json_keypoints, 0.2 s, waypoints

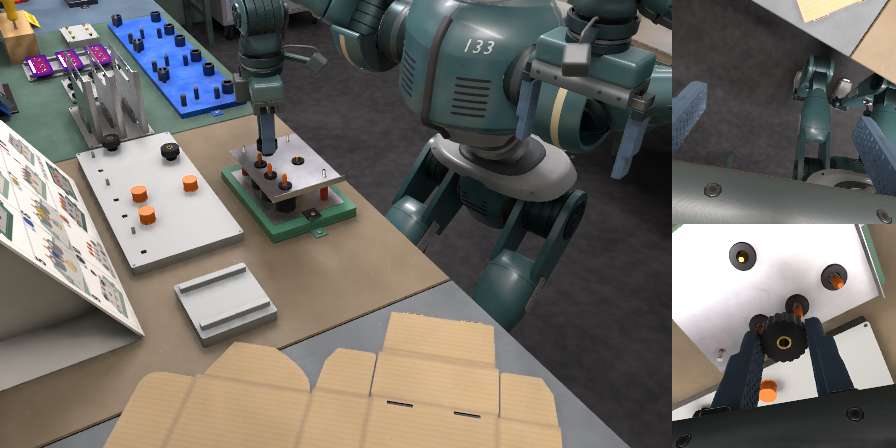R 375 -153 129, 0 0 -100, 52 85 0, 32. L 308 319 284, 0 0 -100, 0 -100 0, 110. Base. Camera 958 595 657, -57 -57 -60, -71 70 0
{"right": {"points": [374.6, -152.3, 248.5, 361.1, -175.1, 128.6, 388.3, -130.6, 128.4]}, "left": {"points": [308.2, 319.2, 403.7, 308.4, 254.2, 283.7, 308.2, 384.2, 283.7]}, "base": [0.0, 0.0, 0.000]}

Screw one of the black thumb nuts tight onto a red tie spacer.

{"right": {"points": [342.8, -110.8, 245.1, 336.9, -119.4, 125.2, 348.6, -102.9, 125.1]}, "left": {"points": [309.0, 319.3, 403.8, 309.2, 254.2, 283.9, 309.0, 384.2, 283.7]}, "base": [0.9, 0.8, 0.000]}
